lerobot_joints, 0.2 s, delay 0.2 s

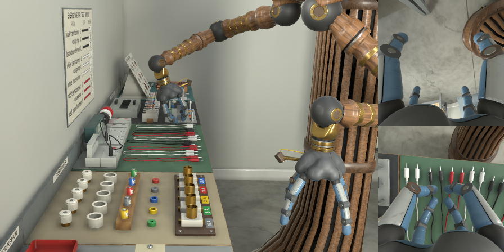R joints 61 78 -112 99 88 -89 -9, 530 -371 73, -38 -3 -92, 58 77 -26, 32, tips 0 -26 179, 25 0 179, 0 26 179, -26 0 179. L joints -25 -54 67 130 48 -97 96, 158 597 51, 0 0 -100, 45 -89 0, 195, tips 0 110 179, 110 0 179, 0 -110 179, -110 0 179. Torso joints 458. Base. Camera 550 1700 576, -3 -97 -25, -100 3 3
{"right_j1.pos": 60.5, "right_j2.pos": 78.3, "right_j3.pos": -111.7, "right_j4.pos": 99.2, "right_j5.pos": 88.1, "right_j6.pos": -88.7, "right_j7.pos": -9.5, "right_grip.pos": 16, "right_thumb_x.pos": 0.0, "right_thumb_y.pos": -25.8, "right_thumb_z.pos": 179.1, "right_index_x.pos": 25.4, "right_index_y.pos": -0.3, "right_index_z.pos": 179.1, "right_middle_x.pos": 0.2, "right_middle_y.pos": 25.6, "right_middle_z.pos": 178.8, "right_ring_x.pos": -25.7, "right_ring_y.pos": 0.0, "right_ring_z.pos": 179.0, "left_j1.pos": -25.2, "left_j2.pos": -53.7, "left_j3.pos": 66.7, "left_j4.pos": 129.6, "left_j5.pos": 48.5, "left_j6.pos": -97.3, "left_j7.pos": 96.4, "left_grip.pos": 100, "left_thumb_x.pos": 0.0, "left_thumb_y.pos": 109.8, "left_thumb_z.pos": 178.8, "left_index_x.pos": 109.8, "left_index_y.pos": 0.0, "left_index_z.pos": 178.8, "left_middle_x.pos": 0.0, "left_middle_y.pos": -109.8, "left_middle_z.pos": 178.8, "left_ring_x.pos": -109.8, "left_ring_y.pos": 0.0, "left_ring_z.pos": 178.8, "t1.pos": 457.7, "forward.pos": 0.0, "left.pos": 0.0, "turn_left.pos": 0.0}

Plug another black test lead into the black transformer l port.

{"right_j1.pos": 62.2, "right_j2.pos": 78.3, "right_j3.pos": -112.7, "right_j4.pos": 102.1, "right_j5.pos": 87.3, "right_j6.pos": -89.0, "right_j7.pos": -8.8, "right_grip.pos": 16, "right_thumb_x.pos": 0.0, "right_thumb_y.pos": -25.9, "right_thumb_z.pos": 179.5, "right_index_x.pos": 25.4, "right_index_y.pos": -0.2, "right_index_z.pos": 179.4, "right_middle_x.pos": 0.1, "right_middle_y.pos": 25.4, "right_middle_z.pos": 179.2, "right_ring_x.pos": -26.0, "right_ring_y.pos": 0.0, "right_ring_z.pos": 179.1, "left_j1.pos": -25.1, "left_j2.pos": -53.7, "left_j3.pos": 66.7, "left_j4.pos": 129.6, "left_j5.pos": 48.5, "left_j6.pos": -97.3, "left_j7.pos": 96.4, "left_grip.pos": 100, "left_thumb_x.pos": 0.0, "left_thumb_y.pos": 109.8, "left_thumb_z.pos": 178.8, "left_index_x.pos": 109.8, "left_index_y.pos": 0.0, "left_index_z.pos": 178.8, "left_middle_x.pos": 0.0, "left_middle_y.pos": -109.8, "left_middle_z.pos": 178.8, "left_ring_x.pos": -109.8, "left_ring_y.pos": 0.0, "left_ring_z.pos": 178.8, "t1.pos": 457.7, "forward.pos": 0.0, "left.pos": 0.0, "turn_left.pos": 0.0}
